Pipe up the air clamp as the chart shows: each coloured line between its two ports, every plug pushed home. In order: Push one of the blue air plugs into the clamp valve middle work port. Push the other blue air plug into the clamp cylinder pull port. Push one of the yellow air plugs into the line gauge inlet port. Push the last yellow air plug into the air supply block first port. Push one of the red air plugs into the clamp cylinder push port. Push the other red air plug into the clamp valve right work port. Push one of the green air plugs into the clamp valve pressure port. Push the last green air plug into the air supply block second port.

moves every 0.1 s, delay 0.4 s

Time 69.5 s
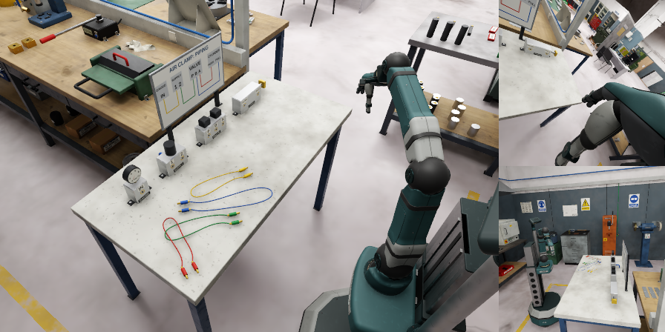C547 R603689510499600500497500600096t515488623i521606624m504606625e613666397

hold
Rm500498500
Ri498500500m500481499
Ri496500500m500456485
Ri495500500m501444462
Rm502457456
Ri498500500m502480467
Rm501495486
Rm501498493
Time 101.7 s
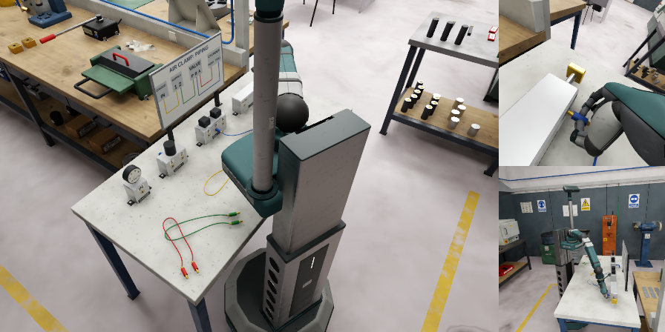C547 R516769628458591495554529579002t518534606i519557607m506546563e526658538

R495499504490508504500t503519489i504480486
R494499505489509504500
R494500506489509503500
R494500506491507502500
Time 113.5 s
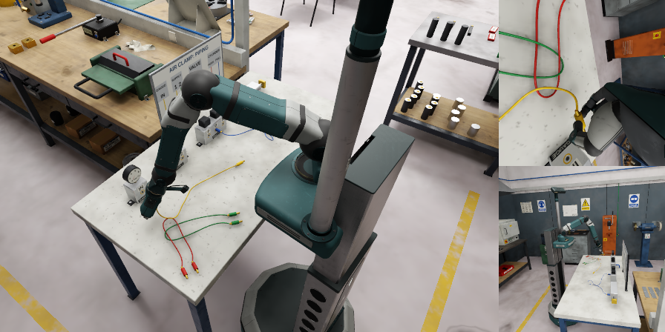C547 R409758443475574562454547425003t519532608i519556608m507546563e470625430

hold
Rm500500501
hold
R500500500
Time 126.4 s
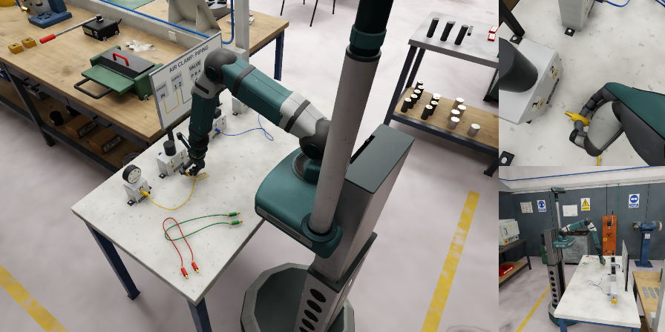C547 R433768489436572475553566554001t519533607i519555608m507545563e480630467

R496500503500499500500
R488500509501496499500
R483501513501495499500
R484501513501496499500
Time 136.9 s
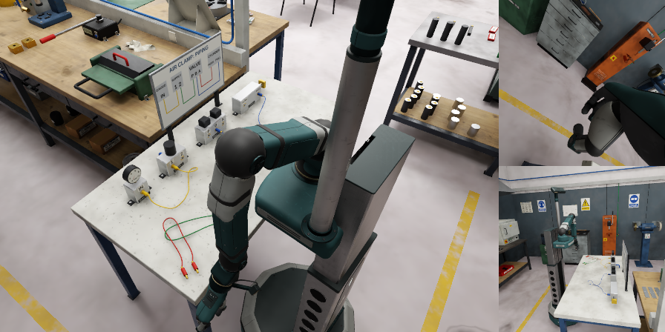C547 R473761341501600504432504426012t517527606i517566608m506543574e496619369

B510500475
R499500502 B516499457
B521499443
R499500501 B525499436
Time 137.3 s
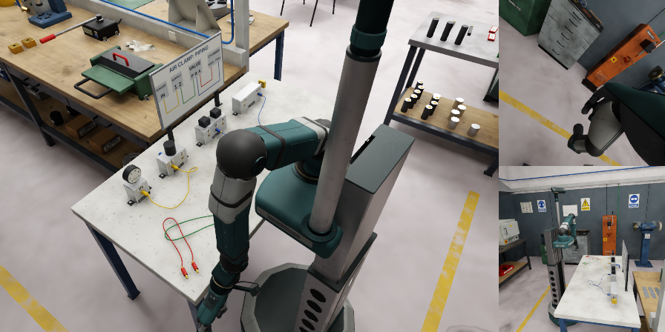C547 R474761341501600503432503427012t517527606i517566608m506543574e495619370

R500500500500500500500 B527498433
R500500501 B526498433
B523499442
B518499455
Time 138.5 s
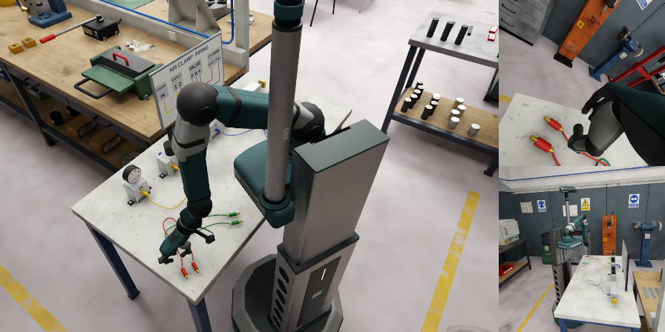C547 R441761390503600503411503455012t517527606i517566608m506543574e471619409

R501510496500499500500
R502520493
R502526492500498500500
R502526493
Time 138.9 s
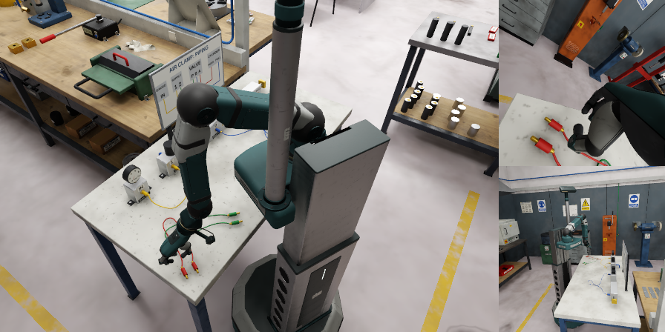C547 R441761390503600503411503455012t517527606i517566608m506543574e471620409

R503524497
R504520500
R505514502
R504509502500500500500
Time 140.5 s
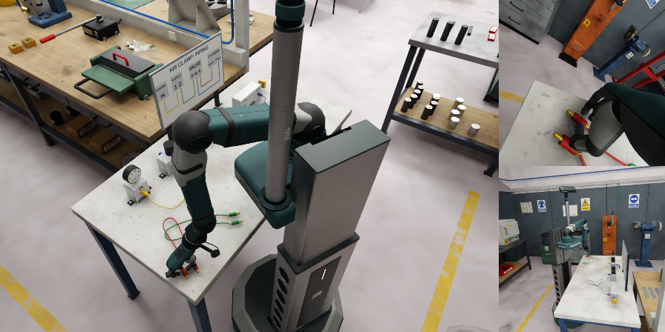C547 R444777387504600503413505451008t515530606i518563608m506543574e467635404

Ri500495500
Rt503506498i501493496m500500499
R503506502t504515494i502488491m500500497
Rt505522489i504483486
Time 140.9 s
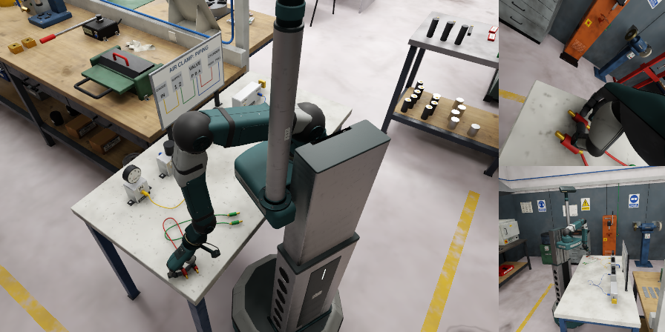C547 R444777387504600503413505451003t515533606i519558608m506543574e467635404

Rm500500497
Rt505520489i503479485m500500497
Rm500500497
Ri504479484m500500497
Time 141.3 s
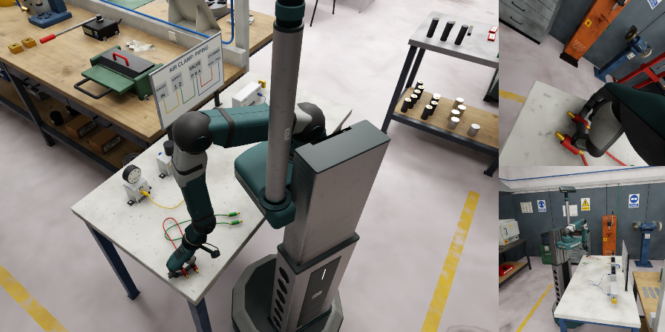C547 R444777387504600503413505451002t515533606i520557609m506543572e467635403

hold
Rt505520488m500500497
hold
Rm500500497
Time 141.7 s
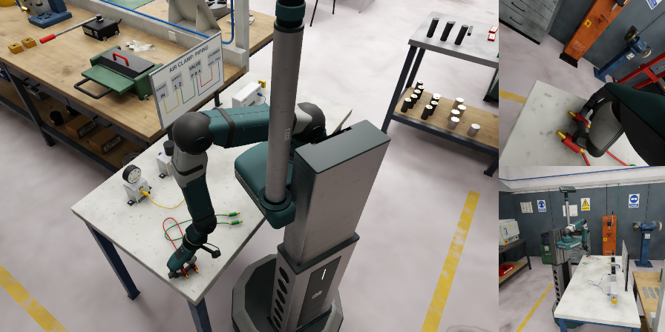C547 R444777387503600503413504451001t515534606i518557609m506543568e467635403

R502505501495507499500
R502506502486522496500
R502506503477534494500m500501499
R503506503473536495500
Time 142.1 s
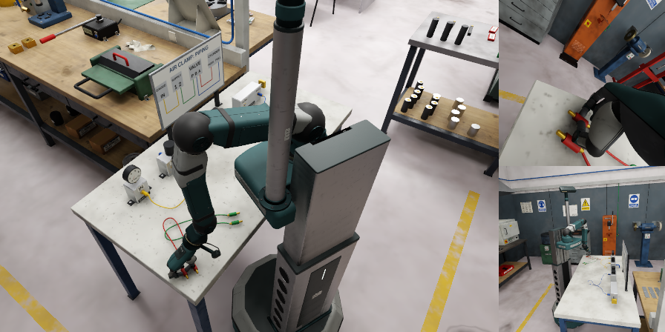C547 R444777387503600503413504451001t515535606i519557609m506543565e467635403

R502504502472533498500
R502504502472529500500
R502504502476523502500
R502504501486512501500
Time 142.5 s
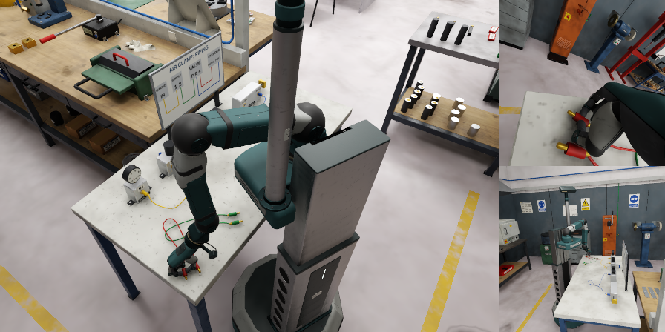C547 R444778386506597478402503483000t516535606i519556608m506544563e465640405

Ri504480487m500501499
R501503500499501500500
hold
R501498501
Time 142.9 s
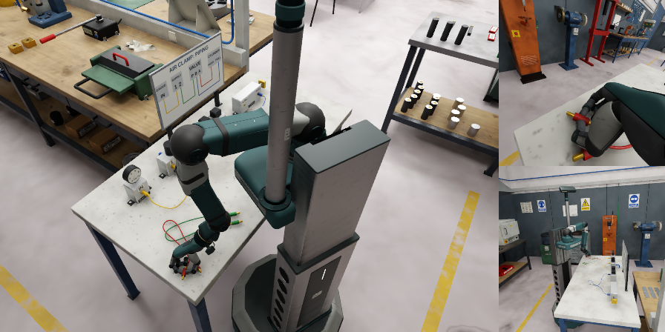C547 R444778386492583446402503519000t516535606i519556607m506544563e463648405

R501484502500502498500
R500468505499504496500
R500455511499506493500
R500451516499509490500
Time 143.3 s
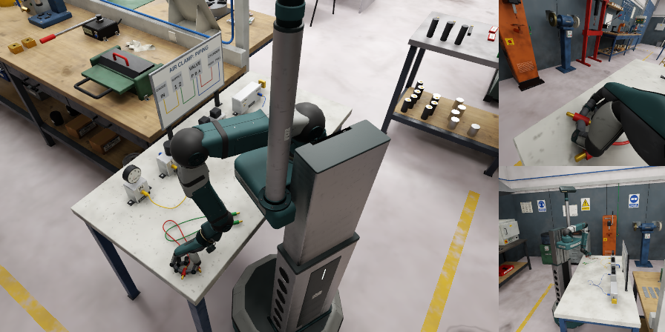C547 R444778386491583444402503520001t516535606i519556608m506545562e463648405

R500452521499513487500
R500453525498515485500
R499454528498517485500
R499455529498518485500
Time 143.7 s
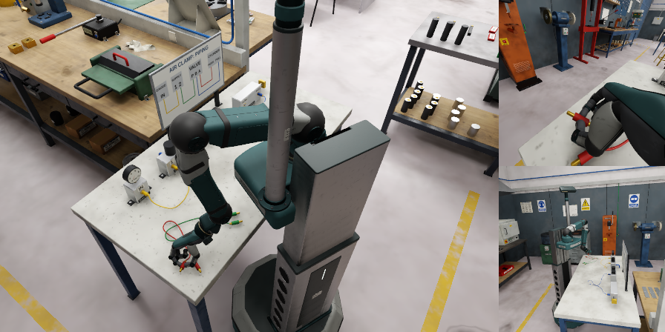C547 R444763389494583444404511527001t517535606i519556608m506545562e467628410

R500455529498518486500
R500453528499516487500
R500452526500514489500
R500451524500512491500
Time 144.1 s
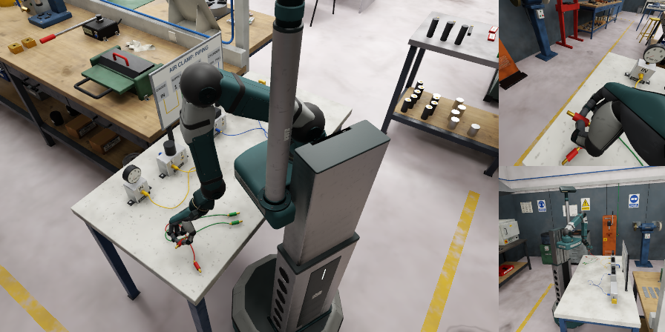C547 R444744399498582442417530546001t517535606i518556608m506545562e479603422

R501451522500510492500
R501450520500508494500
R500449518501506495500
R500448517501505496500
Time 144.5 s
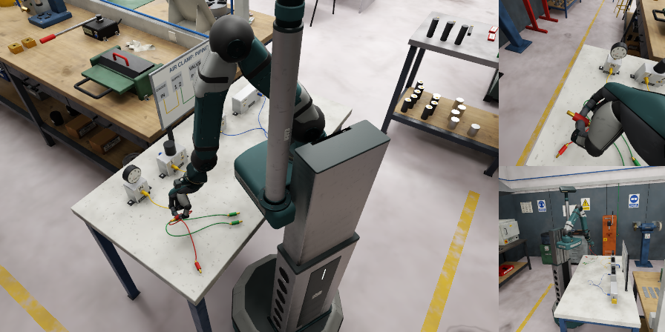C547 R444724410498581441436544563001t517535606i518556608m506545562e498585433

R501448515501504496500
R501448513501503496500t502519488i505480485
R502447511501503496500
R502446511500503496500
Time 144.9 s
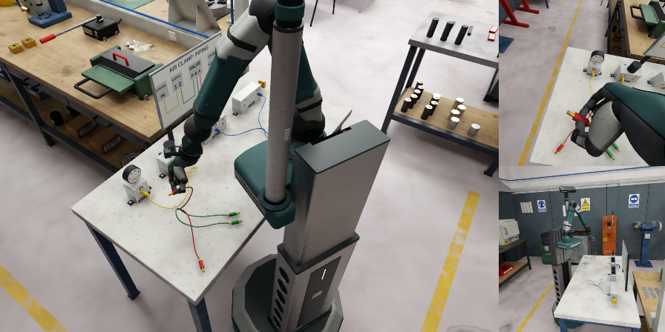C547 R445702418498581441447549569001t517535606i518556608m506545562e520576439

R502446510500502496500
R502447509501502496500
R502447508500502496500
R502446507500502496500
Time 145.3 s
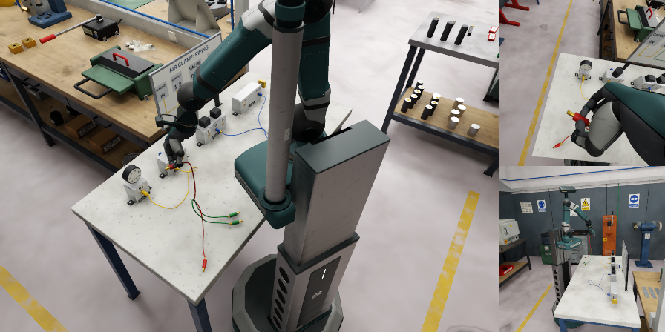C547 R446680424498581442453551572001t517535606i518556608m506545562e538574442

R502446507500501496500
R502449506500501496500
R502455505500501497500
R502466503500501497500
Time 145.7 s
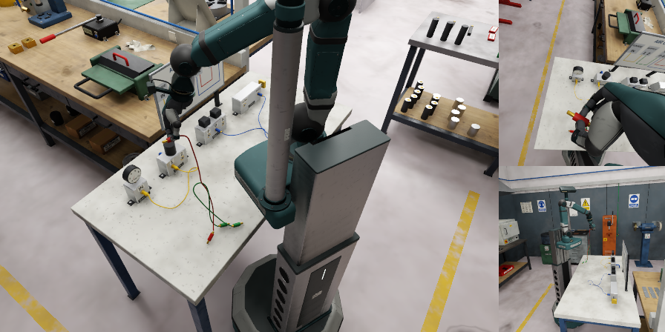C547 R447658427500582442459553574001t517535606i518556608m506545562e548575443

R501483501
hold
hold
hold
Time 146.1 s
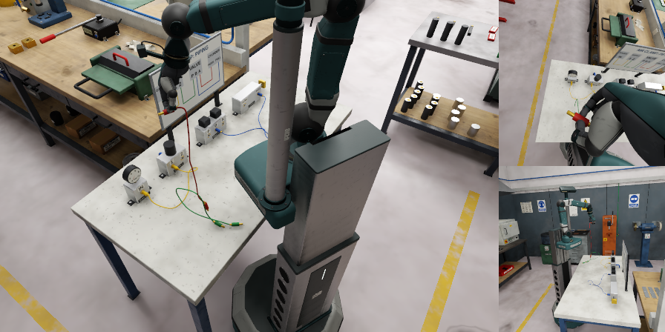C547 R448638430503582442462554575001t517535606i518556608m506545562e550575443

R500499500
hold
hold
hold
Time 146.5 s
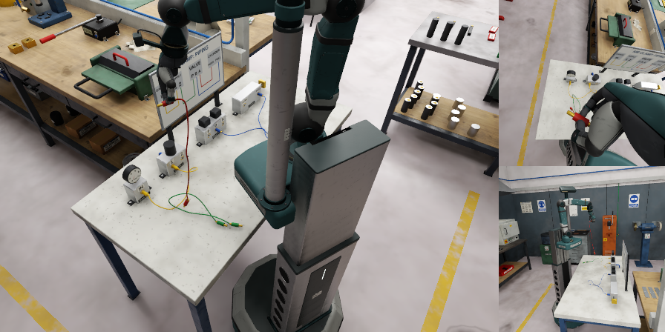C547 R448636430504582442463555575001t517535606i518556608m506545562e549575443

hold
hold
hold
Rt501519488
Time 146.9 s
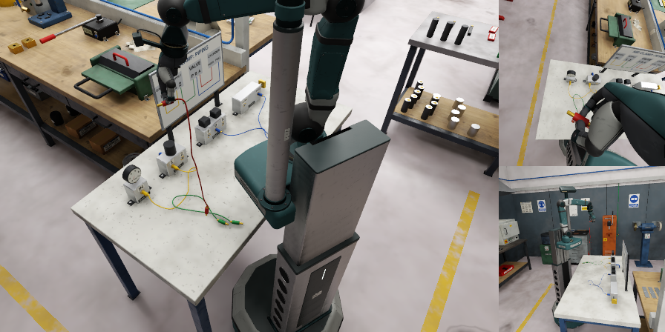C547 R448635430504582442463555575001t517535606i518556608m506545562e549575443

hold
hold
hold
hold
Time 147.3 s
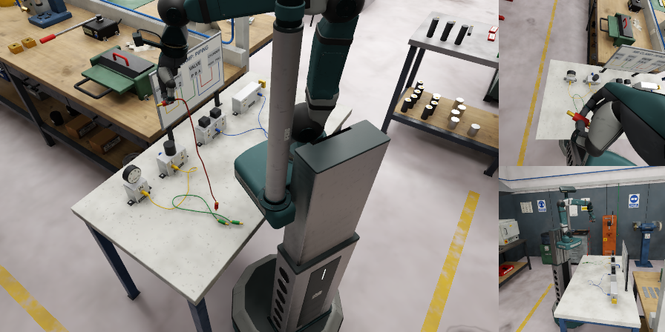C547 R448635430504582442463555575001t517535606i518556608m506545562e549575443

hold
hold
hold
hold
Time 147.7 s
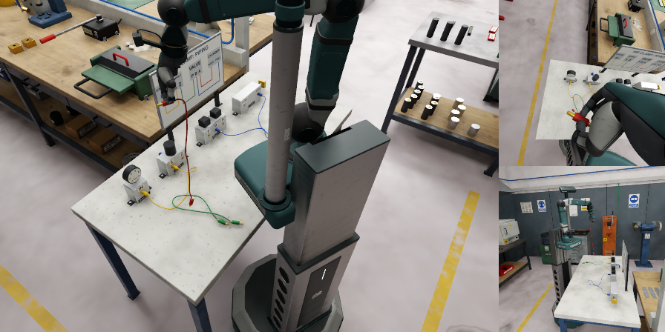C547 R448635430504582442463555575001t516535606i518556608m506545562e549575443

hold
hold
hold
hold
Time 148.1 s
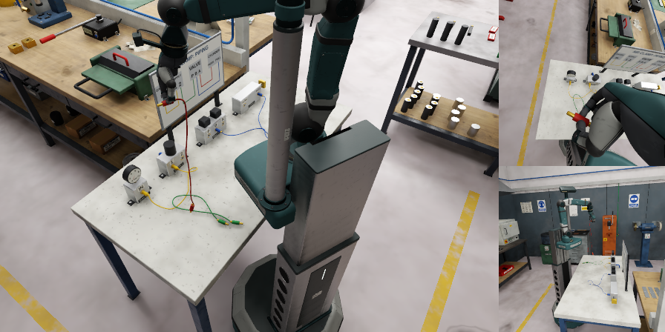C547 R448635430504582442463555575001t515535606i518556609m506545562e549575443

hold
hold
hold
hold
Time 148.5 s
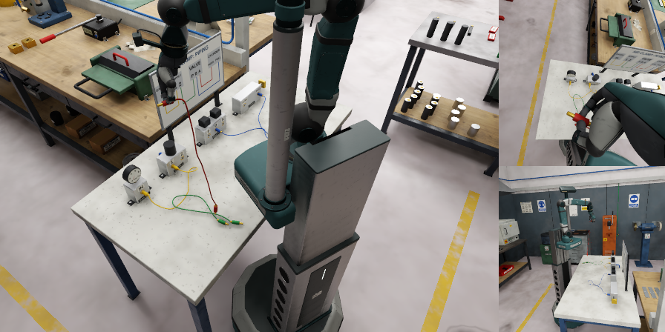C547 R448635430504582442463555575001t515535606i518556609m506545562e549575443

hold
hold
hold
hold
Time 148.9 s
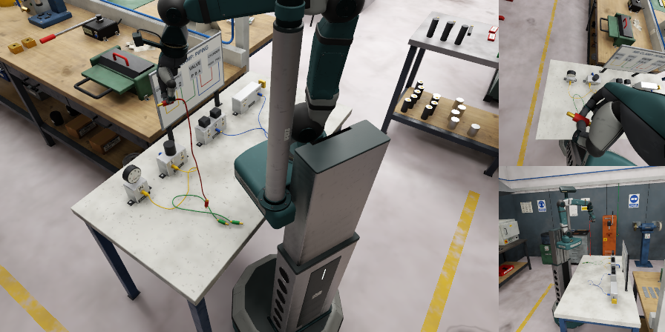C547 R448635430504582442463555575001t515535606i518556609m506545562e549575443

hold
hold
hold
hold
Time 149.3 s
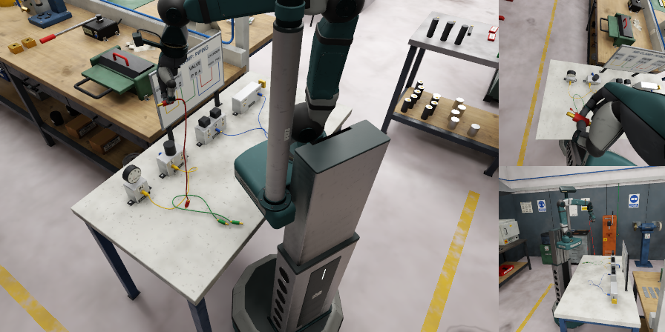C547 R448635430504582442463555575001t515535606i518557609m506545562e549575443

hold
hold
hold
hold
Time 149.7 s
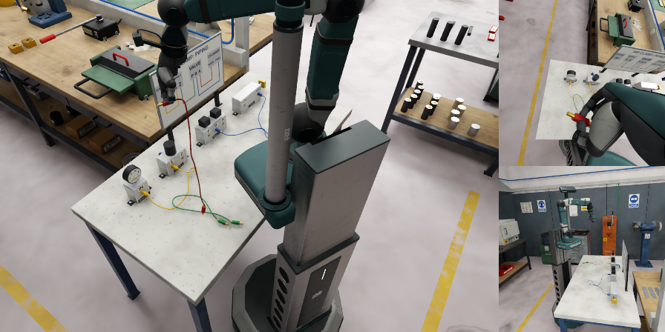C547 R448635430504582442463555575001t515535606i518557609m506545562e549575443

hold
hold
hold
hold
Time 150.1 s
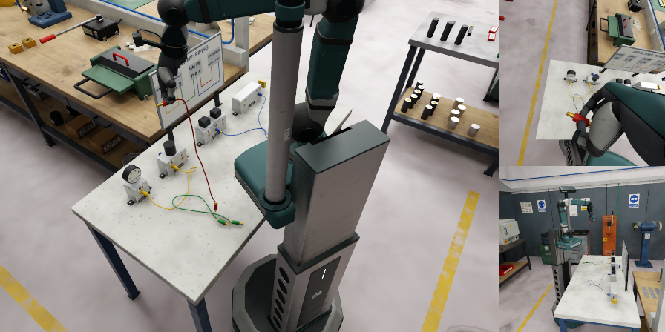C547 R448635430504582442463555575001t515535606i518557609m506545562e549575443

hold
hold
hold
hold
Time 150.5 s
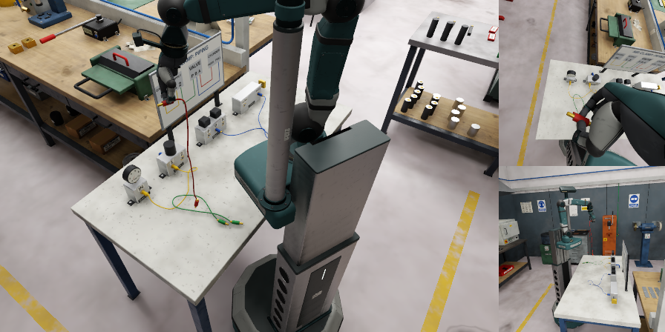C547 R448635430504582442463555575001t515535606i518557609m506545562e549575443

hold
Rt502518489i505479483
hold
hold
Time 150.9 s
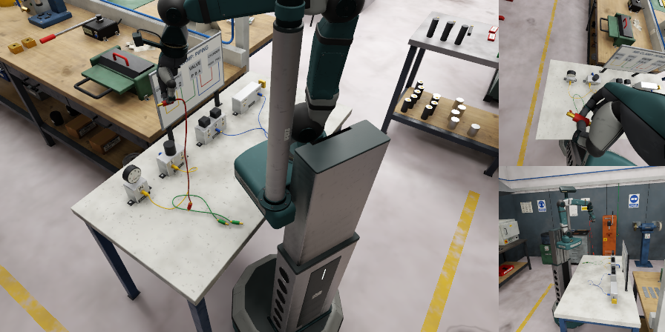C547 R448635430504582442463555575001t515535606i518557609m506545562e549575443

hold
hold
hold
hold
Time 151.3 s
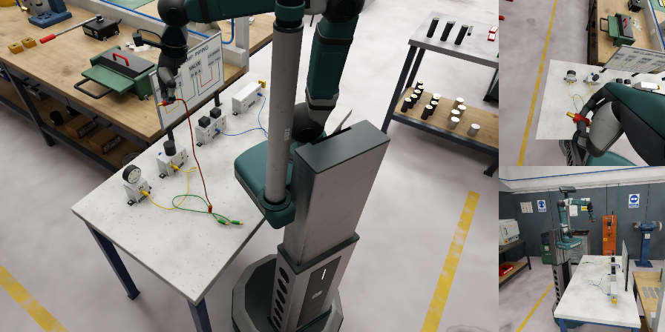C547 R448635430504582442463555575001t514535606i519556609m506545562e549575443

hold
hold
hold
hold
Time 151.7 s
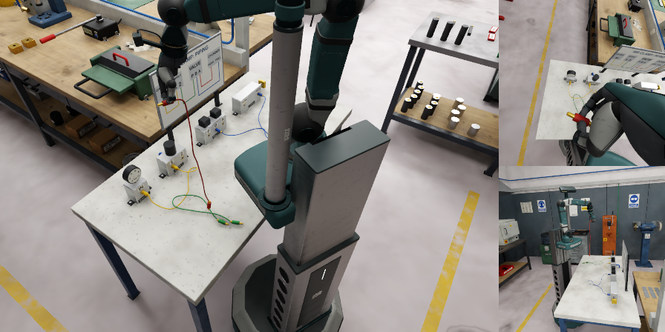C547 R448635430504582442463555575001t514535606i519557609m506545562e549575443

hold
hold
hold
hold
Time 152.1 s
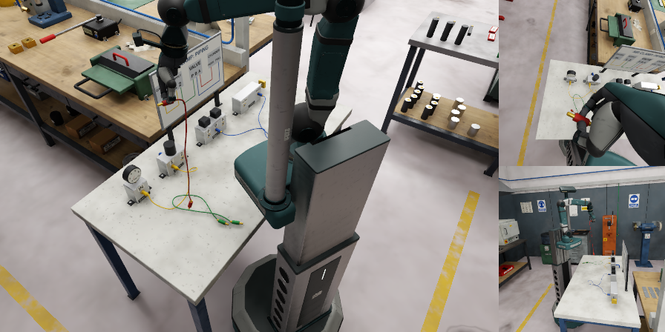C547 R448635430504582442463555575001t514535606i519557609m506545562e549575443

hold
hold
hold
hold
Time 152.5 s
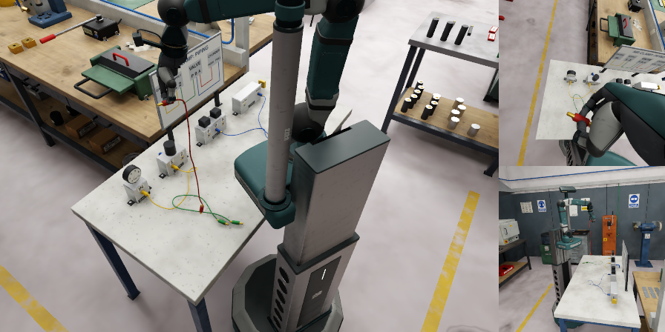C547 R448635430504582442463555575001t514535606i519557609m506545562e549575443

hold
hold
hold
hold
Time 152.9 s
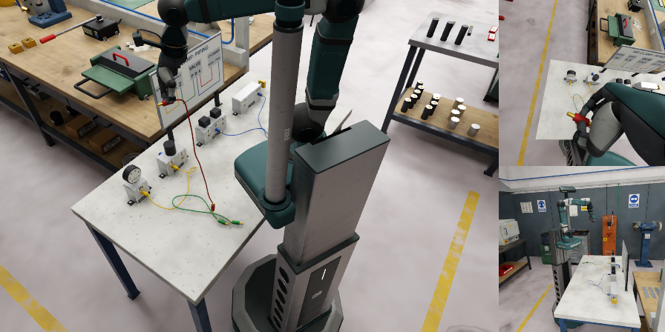C547 R448635430504582442463555575001t514535606i519557609m506545562e549575443

hold
R504499515500502498500
R509498532501505495500
R513498547501508493500
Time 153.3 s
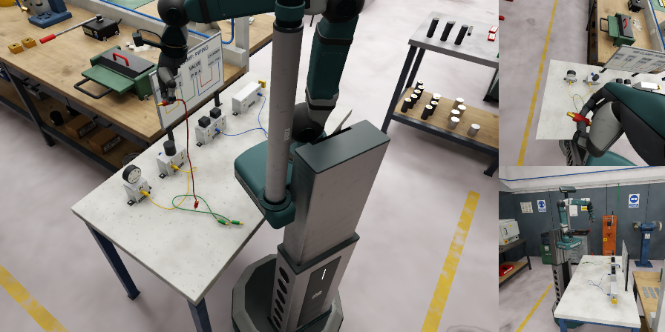C547 R448635430504582442463555575001t514535606i519557609m506545562e549575443

R516500555500511492500
R520503559499512492500
R523507560499513493500
R525511559499513495500
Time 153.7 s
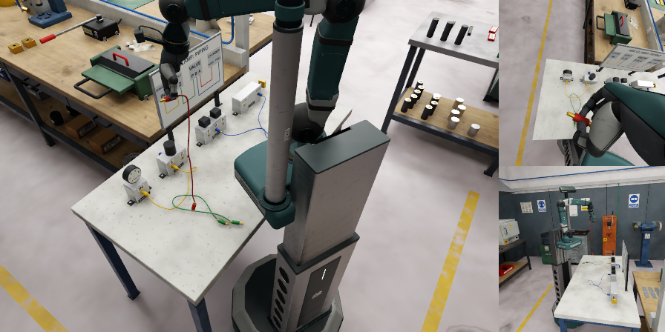C547 R451635438505582443470556577001t514535606i519557609m506545562e549575441

R527514557499514496500
R529518555499515498500
R530522552500515499500
R531526549500515500500
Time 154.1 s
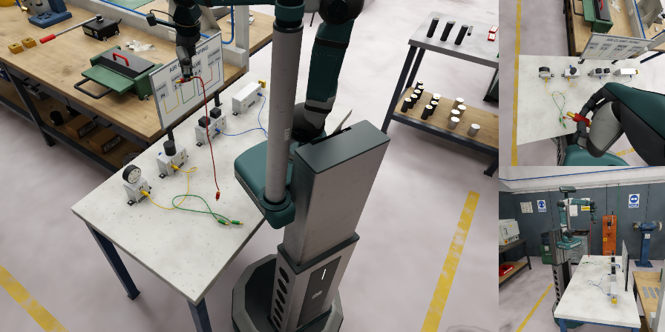C547 R459637462502581441490559580001t514535606i519557609m506545562e547575439

R532529547501514501500
R532532545503514502500
R531534543504513503500
R531536541504512503500
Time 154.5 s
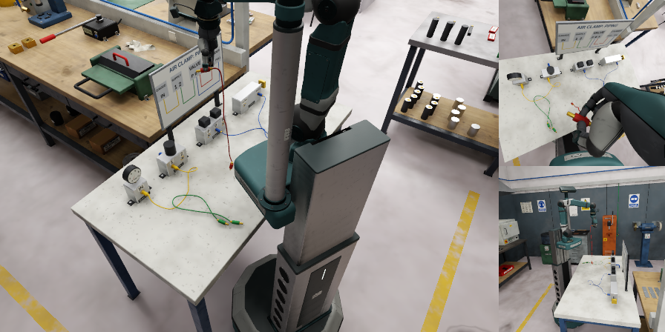C547 R470645485492580441509560580001t514535606i519557609m506545562e544575438

R530538541505511503500
R530541540506510503500
R530543538507510503500
R529544536507509503500
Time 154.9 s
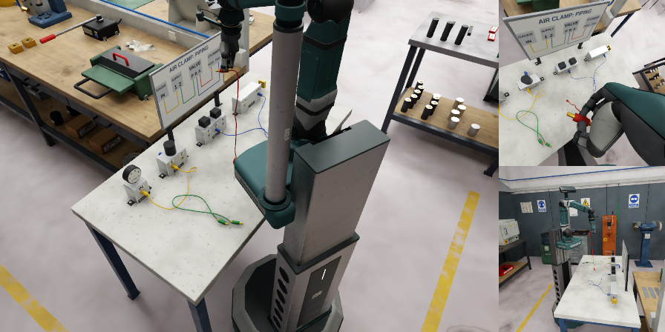C547 R482658504478582447523558578001t514535606i519556609m506545562e541574440

R529545535508508502500
R528546535508507502500
R526547534508507502500t505518489i505480484
R525548535507507501500
